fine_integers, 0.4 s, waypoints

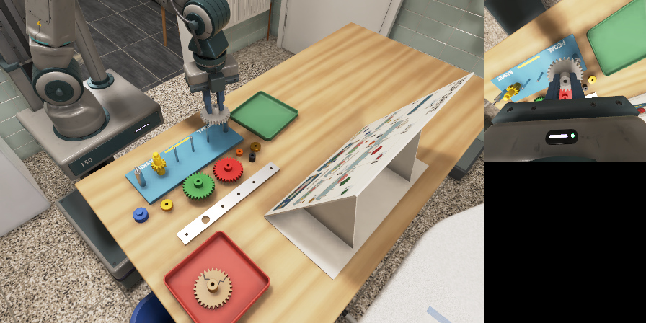R 457 201 123, -1 2 -100, 43 90 1, 19. Base. Camera 885 -177 617, -41 47 -78, 74 68 1
45679,20084,12331,-6959,-30542,-242,1867,0,0,0

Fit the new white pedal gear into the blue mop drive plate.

45123,17395,10722,-7124,-30508,-243,0,-8,3,0
